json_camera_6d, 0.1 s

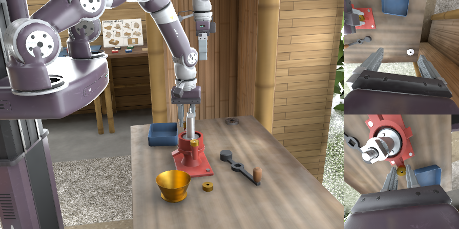R 51 27 1156, 4 94 35, -99 -1 13, 26. L 115 -226 1272, 4 94 35, 8 -35 93, 94. Base. Camera 552, -5 -94 -35
{"right": {"position": [0.051, 0.027, 1.156], "rotation": [-0.127, 0.352, -0.927, -0.991, -0.006, 0.133], "gripper": 0.026}, "left": {"position": [0.115, -0.226, 1.272], "rotation": [-0.996, 0.011, 0.090, 0.080, -0.353, 0.932], "gripper": 0.094}, "base": [0.000, 0.000, 0.000]}

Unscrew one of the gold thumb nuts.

{"right": {"position": [0.050, 0.025, 1.157], "rotation": [0.402, 0.301, -0.865, -0.914, 0.180, -0.362], "gripper": 0.020}, "left": {"position": [0.115, -0.226, 1.273], "rotation": [-0.996, 0.011, 0.090, 0.080, -0.353, 0.932], "gripper": 0.094}, "base": [0.000, 0.000, 0.000]}
